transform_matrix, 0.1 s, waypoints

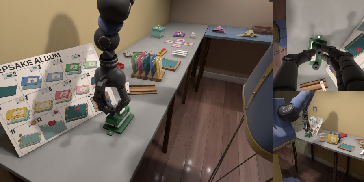R 605 117 99, 0 0 -100, 99 12 0, 15, tips 0 -20 176, 15 17 178, -15 18 178. Base. Camera 303 552 509, 36 -77 -54, -90 -43 1
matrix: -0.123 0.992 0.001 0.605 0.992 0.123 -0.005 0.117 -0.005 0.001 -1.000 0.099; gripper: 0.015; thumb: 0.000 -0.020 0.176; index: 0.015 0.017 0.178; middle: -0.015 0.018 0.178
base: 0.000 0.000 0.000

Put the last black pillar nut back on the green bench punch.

matrix: -0.111 0.994 -0.005 0.605 0.994 0.111 -0.005 0.117 -0.005 -0.005 -1.000 0.096; gripper: 0.000; thumb: 0.000 -0.013 0.174; index: 0.015 0.012 0.176; middle: -0.015 0.012 0.176
base: 0.001 0.000 0.000
